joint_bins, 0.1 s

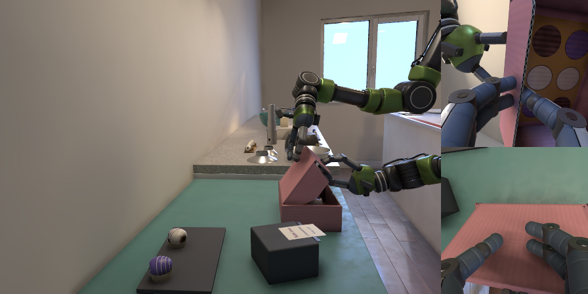R joints -13 19 85 51 -86 93, 602 10 184, 21 24 -95, 18 -96 -20, 26, tips 0 -22 145, 12 21 147, -12 21 146. L joints -48 -5 71 -90 -48 109, 518 5 158, 91 4 42, 42 1 -91, 0, tips 0 9 145, 12 -5 145, -12 -6 145. Torso joints 786. Base. Camera 608 979 394, 22 -96 -18, -98 -21 -4

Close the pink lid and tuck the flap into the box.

128 128 128 128 128 128 52 128 128 128 128 128 128 128 128 128 128 128 128 128 128 128 0 128 128 128 128 128 128 128 128 128 128 128 128 128
